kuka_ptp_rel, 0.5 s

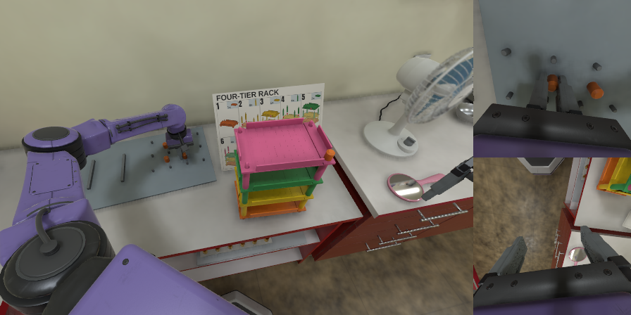R joints 154 56 51 117 89 112 -133, 400 -233 372, 0 0 -100, 56 83 0, 94. L joints 75 67 83 77 -68 -81 75, 513 476 24, 0 0 -100, -66 75 0, 19. Torso joints 830. Base. Head 27 51. Camera 118 34 690, 56 28 -78, 45 -89 0

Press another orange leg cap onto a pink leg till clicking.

R: PTP_REL {A1 0.07, A2 0.10, A3 -0.03, A4 0.08, A5 -0.04, A6 0.03, A7 -0.01}
L: PTP_REL {A1 4.29, A2 1.79, A3 0.03, A4 4.17, A5 1.83, A6 -5.35, A7 4.74}
L: GRIP(0.1)
